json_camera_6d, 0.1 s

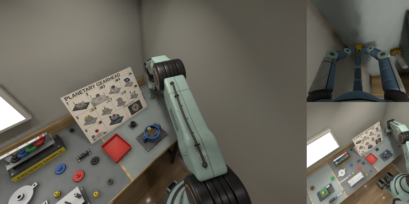R 20 -65 1001, 14 58 80, -94 -17 29, 20, tips 0 -18 147, 16 9 146, -15 9 147. Base. Head -43 46. Camera 715, 0 -69 -72
{"arm": {"position": [0.020, -0.065, 1.001], "rotation": [-0.303, 0.796, -0.524, -0.943, -0.170, 0.288], "gripper": 0.020, "thumb": [0.000, -0.018, 0.147], "index": [0.016, 0.009, 0.146], "middle": [-0.015, 0.009, 0.147]}, "base": [0.000, 0.000, 0.000], "head": [-0.759, 0.803]}

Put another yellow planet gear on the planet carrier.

{"arm": {"position": [0.020, -0.058, 1.008], "rotation": [-0.303, 0.796, -0.524, -0.943, -0.170, 0.287], "gripper": 0.020, "thumb": [0.000, -0.018, 0.147], "index": [0.016, 0.009, 0.146], "middle": [-0.016, 0.009, 0.147]}, "base": [0.000, 0.000, 0.000], "head": [-0.757, 0.803]}
